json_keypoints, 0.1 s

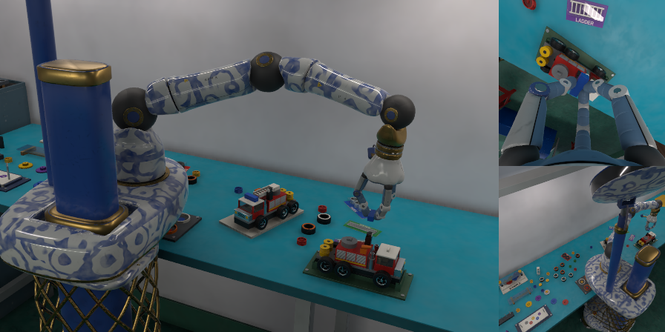R 110 -597 156, 0 8 -100, -5 -100 -8, 8, tips 0 -18 147, 6 7 144, -6 7 144. Base. Camera -1096 -694 757, 87 30 -39, 33 -94 2
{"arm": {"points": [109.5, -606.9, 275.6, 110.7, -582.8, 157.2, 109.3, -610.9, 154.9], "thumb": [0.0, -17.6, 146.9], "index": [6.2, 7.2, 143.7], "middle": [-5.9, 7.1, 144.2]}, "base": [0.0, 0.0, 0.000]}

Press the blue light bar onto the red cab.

{"arm": {"points": [82.2, -641.4, 267.4, 84.0, -623.0, 148.4, 82.2, -642.9, 147.0], "thumb": [0.0, -2.8, 139.8], "index": [-2.7, -1.7, 137.5], "middle": [3.9, -2.7, 136.4]}}
